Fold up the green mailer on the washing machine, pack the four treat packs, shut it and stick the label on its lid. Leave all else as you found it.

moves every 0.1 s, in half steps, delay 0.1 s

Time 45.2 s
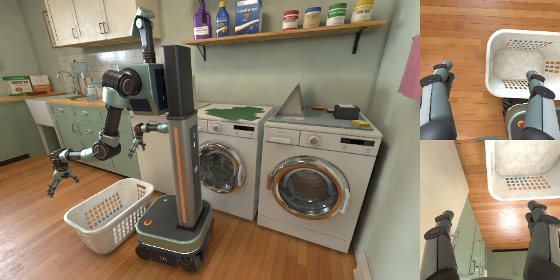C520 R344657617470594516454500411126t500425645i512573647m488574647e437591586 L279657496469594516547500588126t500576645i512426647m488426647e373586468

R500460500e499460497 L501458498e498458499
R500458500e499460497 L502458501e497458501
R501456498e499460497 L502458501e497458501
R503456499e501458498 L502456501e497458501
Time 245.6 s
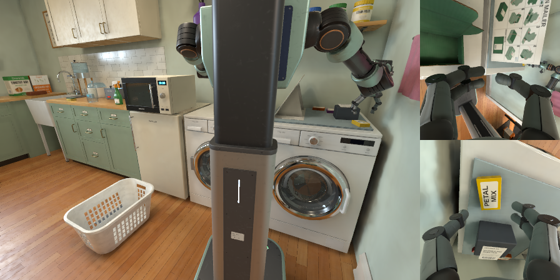C520 R713563520502598521401500512076t500452646i512546647m488546647e660514449 L547502600564577501572440465016t500517630i512484630m488484631e494499533

R497542495
R497536497
R497534497
R498518499
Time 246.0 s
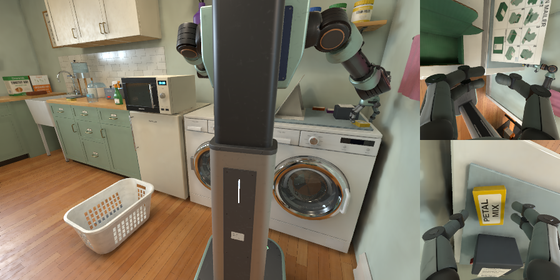C520 R713574520502598521401500512076t500452646i512546647m488546647e658517449 L547502600564577501572440465016t500517630i512484630m488484631e494499533

hold
hold
R497496497t500503500i500496500m500496500
Rt500511500i500488500m500488500
Rm500488500
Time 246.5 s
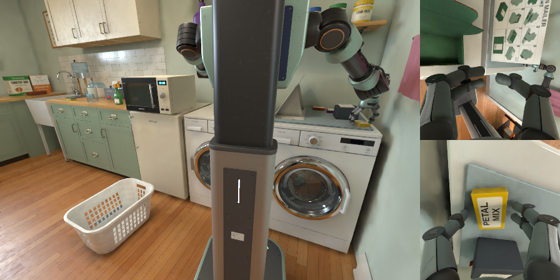C520 R713576520502598521401500512075t500453646i512545647m488545647e657518449 L547502600564577501572440465016t500517630i512484630m488484631e494499533

Rt500510500i500488500m500488500
Rt500512500i500488500m500488500
Rt500512500i500488500m500488500
Rt500502499i500499499m500499499
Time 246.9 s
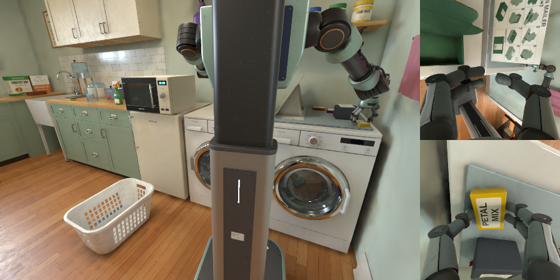C520 R713576520502598521401500512049t500465646i512532647m488532647e657518449 L547502600564577501572440465016t500517630i512484630m488484631e494499533

Rt500505498i500497499m500497499
Rt500509497i500494498m500494498
Rt500511497i500492498m500493498
Rt500511498i500491498m500491498
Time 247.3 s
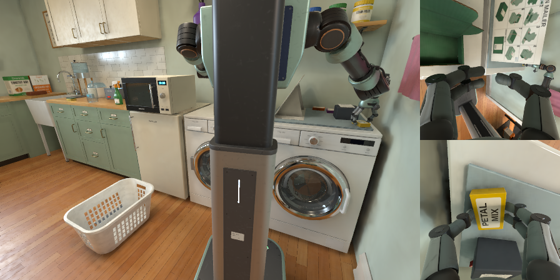C520 R713576520502598521401500512047t500467645i512531647m488531647e657518449 L547502600564577501572440466016t500517630i512484630m488484631e494499533

hold
hold
R497474497
R494450498
R478434497503502499500
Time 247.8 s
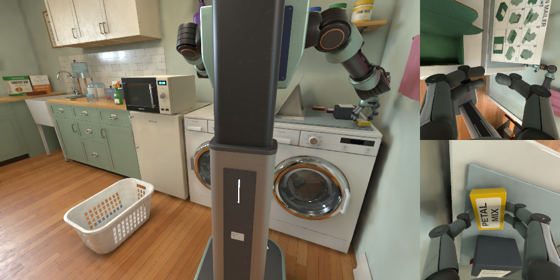C520 R713572520503598521401500512047t500467646i512531647m488531646e657518449 L547502600564577501572440466016t500517630i512484630m488484631e494499533

R453432495504504499500
R425452490507506498500
R403474489509508499500
R386486487510510501500
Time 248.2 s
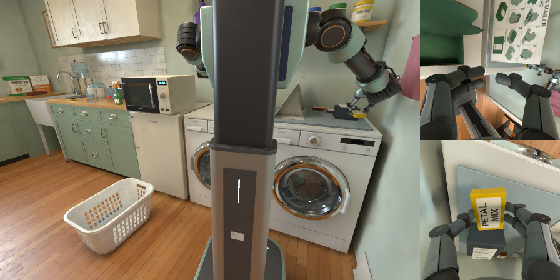C520 R701561519505597524401501516047t500467646i512531647m488531646e659519439 L547502600564577501572440465016t500517630i512484630m488484631e494499533

R375488488510510501500
R375490488511510499500
R375490490511510499500
R373490489513510500500
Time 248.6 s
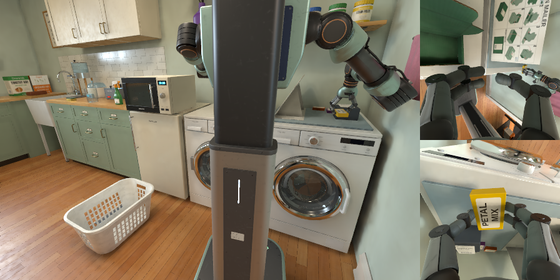C520 R675559517508595531403501524047t500467646i512531647m488531646e658523424 L547502600564577501572440466016t500517630i512484630m488484631e494499534

R377490489513512500500
R380490487511510499500
R386490489509510499500
R398490491509508499500
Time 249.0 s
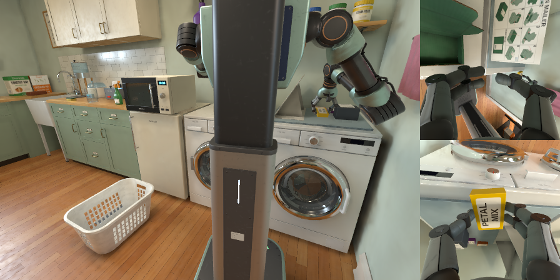C520 R649557514512591539405500531047t500467646i512531647m488531646e647534419 L547502600564577501572440465016t500517630i512484630m488484631e494499534

R408490492508506501500
R422492493506506500500
R458496494
R486498497500502500500
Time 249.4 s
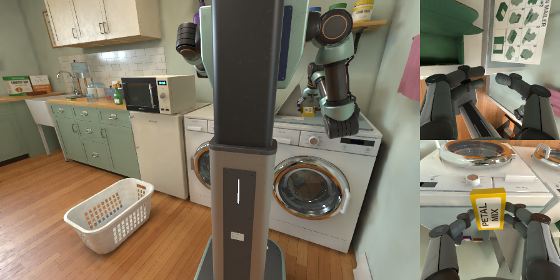C520 R630555513514589543407498536047t500467646i512531647m488531646e619550424 L547502600564577501572440465016t500517630i512484630m488484631e494499534

hold
hold
R501498498
hold
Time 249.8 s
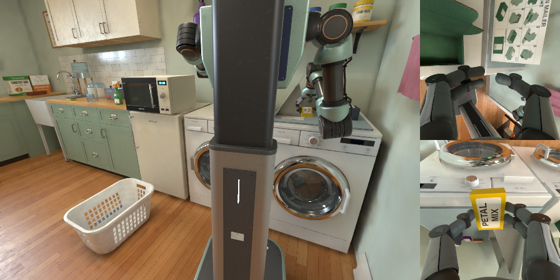C520 R630556513515589542407498537047t500467646i512531647m488531646e614551425 L547502600564577501572440465016t500517630i512484630m488484631e494499534

R499498497
hold
hold
B501501501
R501498498 B505507508
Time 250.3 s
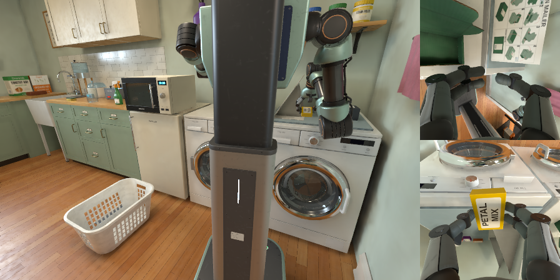C520 R630556513515589542407498537047t500467646i512531647m488531646e615551425 L547502600564577501572440466016t500517630i512484630m488484631e494499534

B513516520
B521528534
B527537545
B532544553
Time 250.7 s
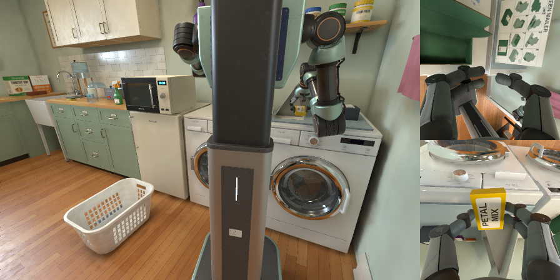C520 R622556524512589544405497531047t500467646i512531647m488531646e610551437 L533501606563577505575441469016t500517630i512484630m488484631e483499538

B535548558
B536550560
B534547557
B530542552
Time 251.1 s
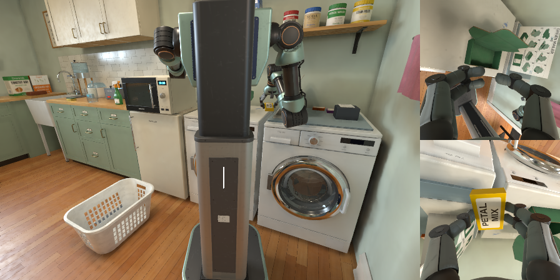C520 R586556559505589545401498515047t500467646i512531647m488531646e591551469 L484502624562577515578440483016t500517630i512484630m488484631e449499547

R504496493502500501500 B526536545
B519527534
B512516520
R508500494
